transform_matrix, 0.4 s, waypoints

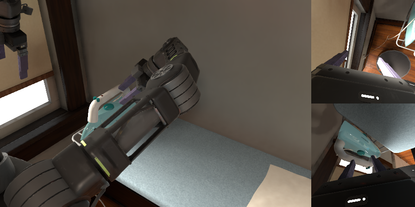R 561 94 1011, -28 65 -71, -69 -65 -32, 58. L 325 363 1143, 0 34 -94, 0 -94 -34, 110. Camera -84 -527 1525, 68 50 -53, 59 -81 0
right matrix: 0.669 -0.686 -0.284 0.561 -0.393 -0.652 0.649 0.094 -0.631 -0.323 -0.706 1.011; gripper: 0.058
left matrix: 1.000 -0.002 0.004 0.325 -0.003 -0.942 0.335 0.363 0.003 -0.335 -0.942 1.143; gripper: 0.110

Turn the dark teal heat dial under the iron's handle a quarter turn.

right matrix: 0.365 -0.868 -0.337 0.562 -0.292 -0.450 0.844 0.097 -0.884 -0.209 -0.418 0.983; gripper: 0.055
left matrix: 1.000 -0.002 0.003 0.325 -0.003 -0.942 0.335 0.363 0.002 -0.335 -0.942 1.143
